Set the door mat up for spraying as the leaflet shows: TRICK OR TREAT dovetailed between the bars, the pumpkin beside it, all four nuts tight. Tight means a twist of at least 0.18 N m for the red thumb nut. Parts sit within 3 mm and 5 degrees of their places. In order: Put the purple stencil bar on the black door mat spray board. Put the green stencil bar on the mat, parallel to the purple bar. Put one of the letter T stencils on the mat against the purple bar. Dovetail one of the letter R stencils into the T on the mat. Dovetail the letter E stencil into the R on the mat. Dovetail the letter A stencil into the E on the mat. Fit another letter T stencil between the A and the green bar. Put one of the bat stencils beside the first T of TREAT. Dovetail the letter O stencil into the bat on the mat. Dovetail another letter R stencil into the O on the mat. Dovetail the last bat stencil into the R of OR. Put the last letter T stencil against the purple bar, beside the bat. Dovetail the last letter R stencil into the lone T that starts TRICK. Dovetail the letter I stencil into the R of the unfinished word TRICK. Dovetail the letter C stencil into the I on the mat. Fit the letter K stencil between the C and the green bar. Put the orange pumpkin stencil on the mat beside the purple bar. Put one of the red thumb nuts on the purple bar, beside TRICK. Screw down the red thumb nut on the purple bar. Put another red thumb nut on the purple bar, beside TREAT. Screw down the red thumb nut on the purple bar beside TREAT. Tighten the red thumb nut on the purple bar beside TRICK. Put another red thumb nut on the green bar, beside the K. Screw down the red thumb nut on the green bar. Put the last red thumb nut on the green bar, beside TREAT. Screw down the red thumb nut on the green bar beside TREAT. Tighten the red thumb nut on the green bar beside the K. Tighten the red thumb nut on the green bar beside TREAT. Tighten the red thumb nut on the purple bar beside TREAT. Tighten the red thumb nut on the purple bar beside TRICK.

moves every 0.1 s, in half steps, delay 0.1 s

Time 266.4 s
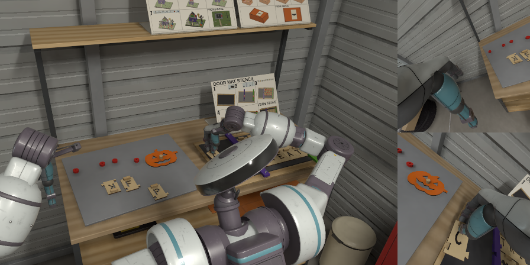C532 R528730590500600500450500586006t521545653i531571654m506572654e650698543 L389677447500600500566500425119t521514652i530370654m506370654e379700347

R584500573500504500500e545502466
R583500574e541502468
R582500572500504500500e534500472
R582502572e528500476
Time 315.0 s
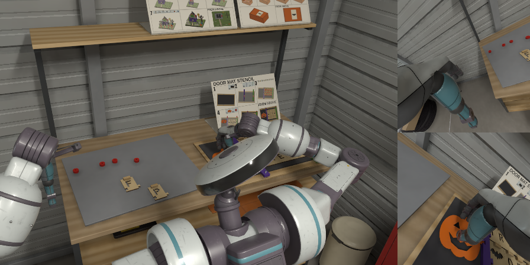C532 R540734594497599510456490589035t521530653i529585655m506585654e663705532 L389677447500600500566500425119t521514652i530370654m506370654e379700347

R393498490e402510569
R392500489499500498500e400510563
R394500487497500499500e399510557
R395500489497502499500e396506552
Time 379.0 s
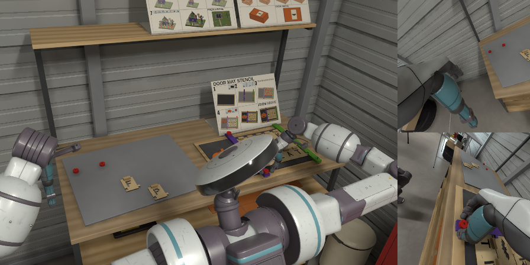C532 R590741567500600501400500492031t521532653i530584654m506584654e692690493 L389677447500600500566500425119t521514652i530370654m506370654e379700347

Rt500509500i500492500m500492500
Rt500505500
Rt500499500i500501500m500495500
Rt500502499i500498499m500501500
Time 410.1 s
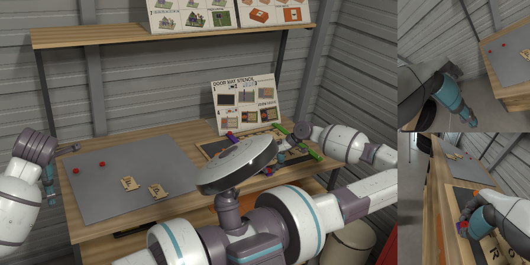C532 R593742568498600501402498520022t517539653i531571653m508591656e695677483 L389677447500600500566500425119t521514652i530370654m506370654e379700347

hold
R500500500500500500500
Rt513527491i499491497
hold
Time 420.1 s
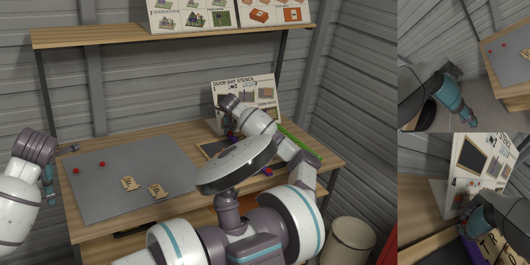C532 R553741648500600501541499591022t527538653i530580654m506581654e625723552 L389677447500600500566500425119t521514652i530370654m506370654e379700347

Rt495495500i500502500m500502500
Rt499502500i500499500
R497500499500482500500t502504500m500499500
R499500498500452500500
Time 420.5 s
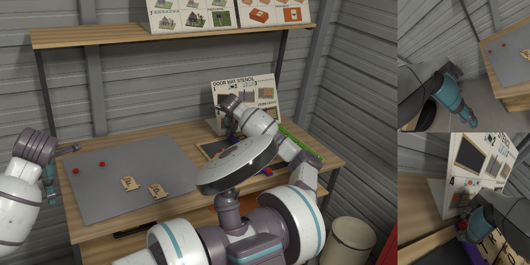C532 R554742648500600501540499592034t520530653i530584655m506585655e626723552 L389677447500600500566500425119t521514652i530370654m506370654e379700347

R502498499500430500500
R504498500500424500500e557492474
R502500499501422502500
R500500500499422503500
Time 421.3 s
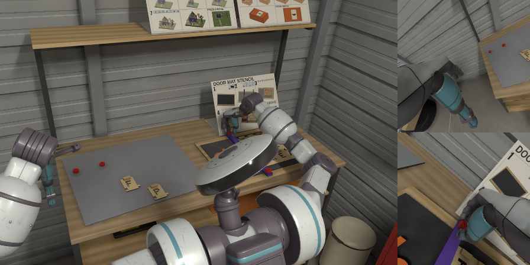C532 R554741648501600501437500578031t522532654i530584655m506584655e640722546 L389677447500600500566500425119t521514652i530370654m506370654e379700347

R501502502498422501500
R499502503500422500500e450490526
R498500501500438500500
R503502501498470501500
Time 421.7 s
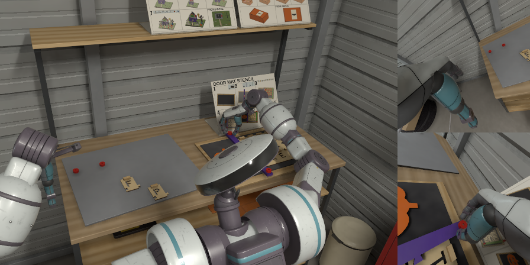C532 R554741648500600502405500532031t522532654i530584655m506584655e633722550 L389677447500600500566500425119t521514652i530370654m506370654e379700347

hold
hold
hold
hold
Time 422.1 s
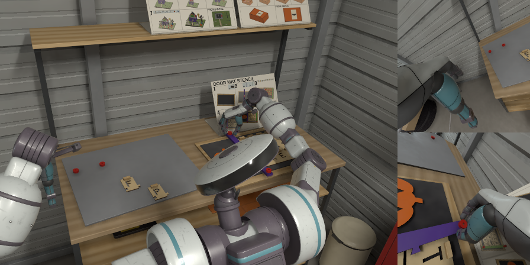C532 R554742648500600501403500525031t522532654i530584655m506584655e629721551 L389677447500600500566500425119t521514652i530370654m506370654e379700347

hold
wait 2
R500504500500498500500
R500508500
hold
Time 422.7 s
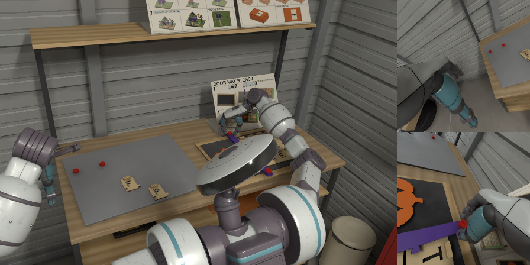C532 R554742648500600501403500524031t522532654i530584655m506584655e629721551 L389677447500600500566500425119t521514652i530370654m506370654e379700347

hold
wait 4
Rt500504500i500495500m500496500
Rt500508500i500492500m500493500
Rt500511500i500494500m500490500
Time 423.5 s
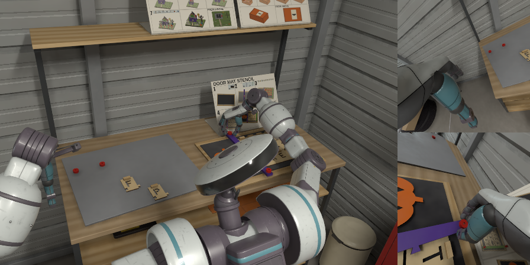C532 R554743648500600501403500524028t522533654i530581655m506582655e629721551 L389677447500600500566500425119t521514652i530370654m506370654e379700347

Rt500507500i500496500m500494500
Rt500507499i500499499m500495499
Rt501511496i500490497m500497498
Rt502520493i500485495m500494497
Rt503523492i500482494m501493496
R499502498500508500500t503524492i499482494m501492496
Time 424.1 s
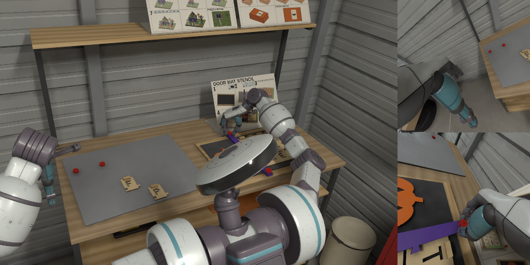C532 R554742648500600501403500524016t521540653i530578655m505575655e629721551 L389677447500600500566500425119t521514652i530370654m506370654e379700347

R499502498500524500500t503526491i499481494
R499502498500536500500
R500502500501538502500
R500502500501540502500t507525492i498483494
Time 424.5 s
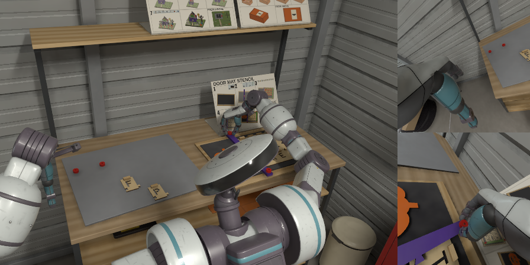C532 R554742648500600501409500542016t516539653i531576655m506576655e633722549 L389677447500600500566500425119t521514652i530370654m506370654e379700347

R501502502500540500500t509523492i498485494m500492496
R502502503500540500500t511522494i498486495m500492497e524494490
R503502505500542500500t513522494m501491497
R503502505500538500500
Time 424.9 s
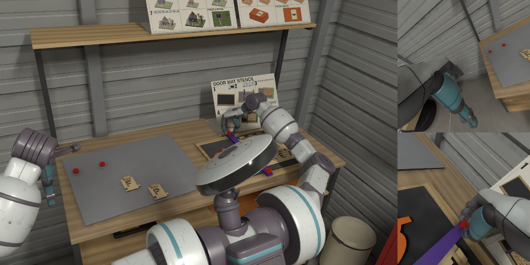C532 R553742647499600501424499565014t507540652i533573654m505577655e638723547 L389677447500600500566500425119t521514652i530370654m506370654e379700347

R505502504501528497500t516521495
R506500506501520497500t518520496i497490497
R501502502500496500500t518519497
hold
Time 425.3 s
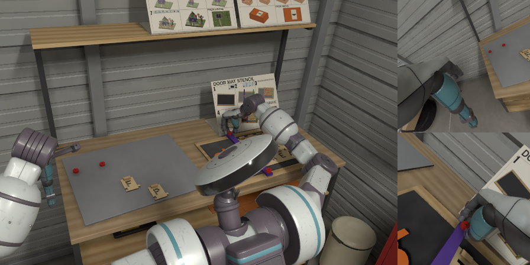C532 R553743647499600501434498575013t503541651i533571654m506577655e641723546 L389677447500600500566500425119t521514652i530370654m506370654e379700347

Rt518520496i497490496
hold
hold
R500500500500500500500t518518497i497491497
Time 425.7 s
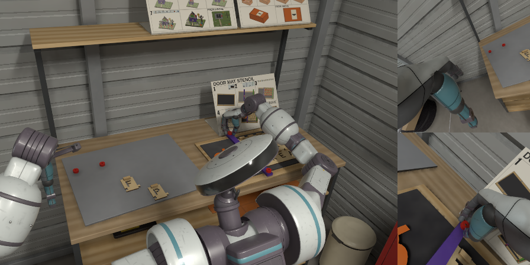C532 R553742647499600501430498572013t505541651i533572654m506577655e640723546 L389677447500600500566500425119t521514652i530370654m506370654e379700347

hold
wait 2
Rt513514498i498493497m500493498
R499502503t505505500i499498499m500498499
R499502503499506498500t500499500i500501500m500501500
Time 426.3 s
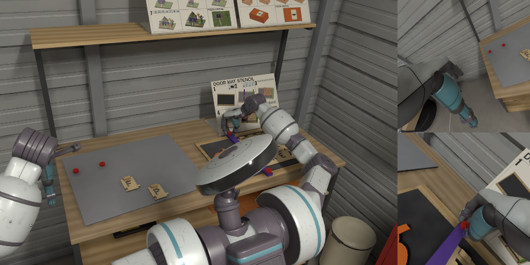C532 R553742647498600501429498571013t505541651i532572655m506577655e640723546 L389677447500600500566500425119t521514652i530370654m506370654e379700347

hold
Rt501499500i500502500m500502500
Rt501499500i500502500m500502500
Rt501497500i500504500m500504500
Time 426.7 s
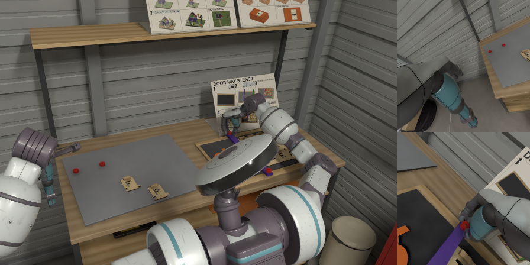C532 R553742647499600501431499572016t504539651i532573654m506578655e640723546 L389677447500600500566500425119t521514652i530370654m506370654e379700347

Rt506493501i500509500m500506500
Rt511491501i499512500m500507500
Rt517492501i498508500m500503499
Rt517495501i498503500
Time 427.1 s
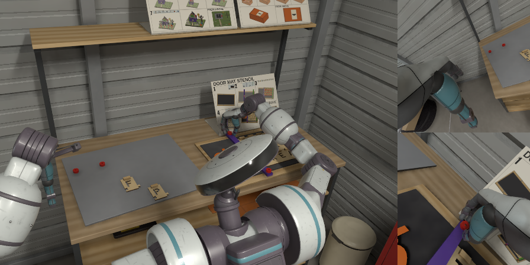C532 R553743648499600501431499572029t507533652i532581654m505584655e640723546 L389677447500600500566500425119t521514652i530370654m506370654e379700347

Rt519498501m500498499
Rt520500501i499499500m500499500
R492498495t521501501
R491490494t522501501
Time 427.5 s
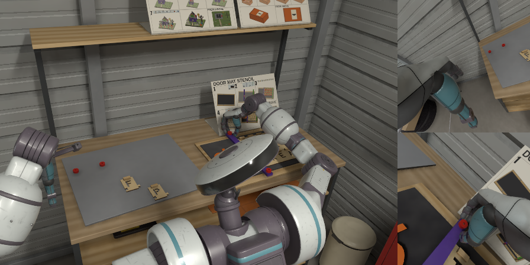C532 R554743648500600501431499572034t513529651i530584654m505584654e640722546 L389677447500600500566500425119t521514652i530370654m506370654e379700347

R490470492t522503501
R489452493t520506500
R492462495t503505500
R500486500t489502500
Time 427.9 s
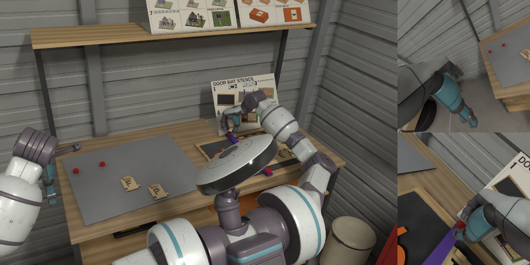C532 R553737648499600501430499572033t535530653i530584654m505584654e639721547 L389677447500600500566500425119t521514652i530370654m506370654e379700347

Rt487501500
Rt491500500
R500500500
hold
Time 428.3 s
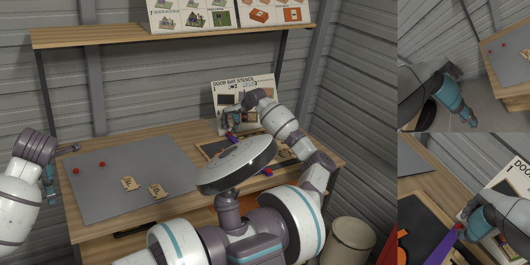C532 R553736648499600501431499572031t523533653i530584654m505584654e639720547 L389677447500600500566500425119t521514652i530370654m506370654e379700347

R499498498t499500500
hold
hold
hold
Re511480498
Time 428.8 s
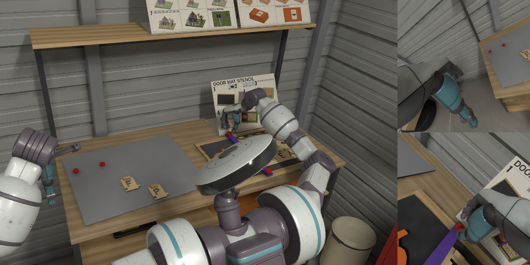C532 R553735647499600501431499572031t522532653i530584654m505584654e639720547 L389677447500600500566500425119t521514652i530370654m506370654e379700347

R498498501e516460500
R500496500e520456497
Re518460496
Re517464494
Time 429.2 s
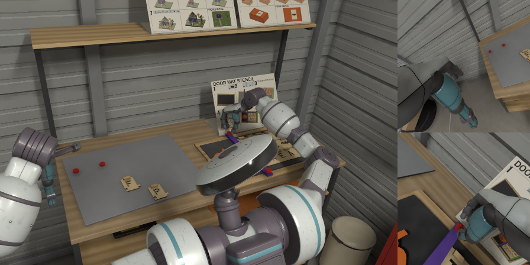C532 R553735647499600501431499572031t522532653i530584654m505584654e641714547 L389677447500600500566500425119t521514652i530370654m506370654e379700347

Re514462496
Re511460498
R500500500e513462494
Re510464496
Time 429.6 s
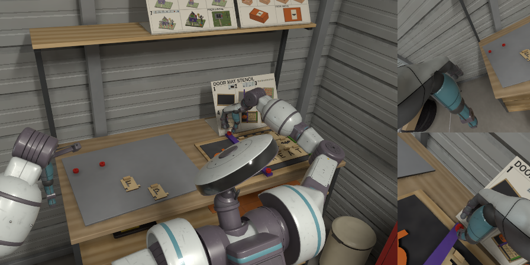C532 R553735648499600501431499573031t522532653i530584654m505584654e645703546 L389677447500600500566500425119t521514652i530370654m506370654e379700347

Re508460498
Re509462495
Re505464497
Re506464494
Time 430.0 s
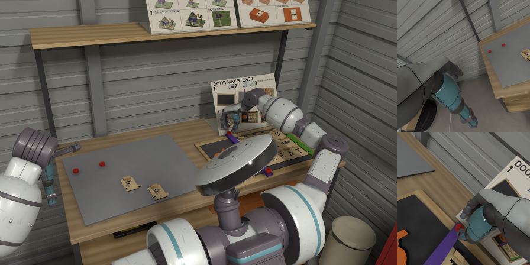C532 R553735647499600501431499573031t522532653i530584654m505584654e646697545 L389677447500600500566500425119t521514652i530370654m506370654e379700347

Re504462495
Re504466495
Re502474496
hold
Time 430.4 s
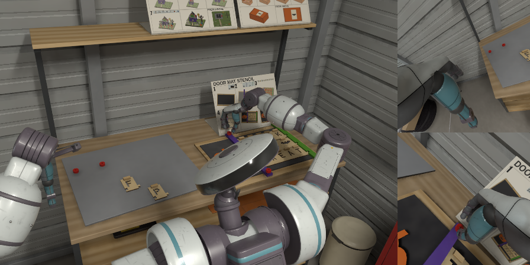C532 R553735647499600501431499573031t522532653i530584654m505584654e647689545 L389677447500600500566500425119t521514652i530370654m506370654e379700347

hold
hold
hold
R491492494t500498500i500501500m500501500
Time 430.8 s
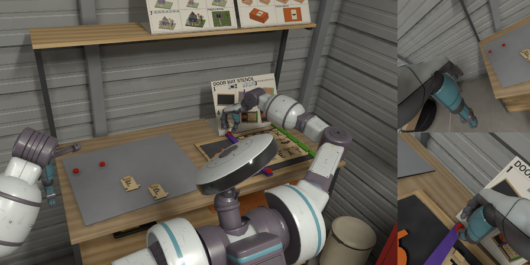C532 R553735647499600501431499573031t522532653i530584654m505584654e647688544 L389677447500600500566500425119t521514652i530370654m506370654e379700347

R479486485500502500500
R457488468
R436496453500504500500
R421500443500506500500e485490509
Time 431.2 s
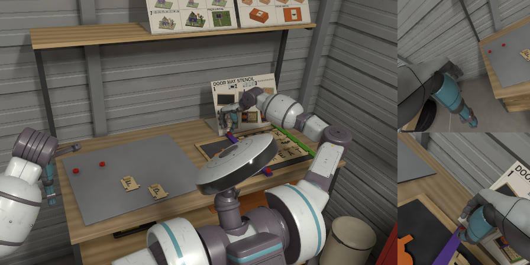C532 R548733644499600501432498573034t521531653i530585654m505585654e646687545 L389677447500600500566500425119t521514652i530370654m506370654e379700347

R416502439499506498500e480484510
R415500437499504498500e473486514
R413498438500504500500e470484516
R414502440500504500500
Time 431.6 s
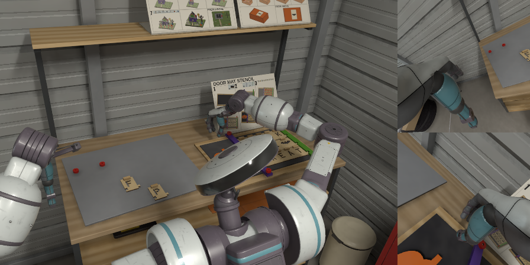C532 R530733631499600501435499576034t521531653i530585654m505585654e642684547 L389677447500600500566500425119t521514652i530370654m506370654e379700347

R412500441500504500500
R409502443500504500500e451488523
R408502446500506500500e444482523
R408500449e437484524
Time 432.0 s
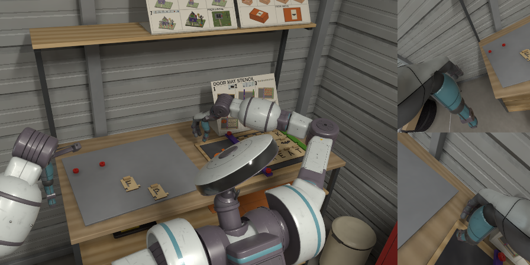C532 R511733618499600501438499578034t521531653i530585654m505585654e633682551 L389677447500600500566500425119t521514652i530370654m506370654e379700347

R406500450500504500500e429486525
R405498452500506500500e423484524
R405500455500506500500e418486522
R404500458500506500500e412490521
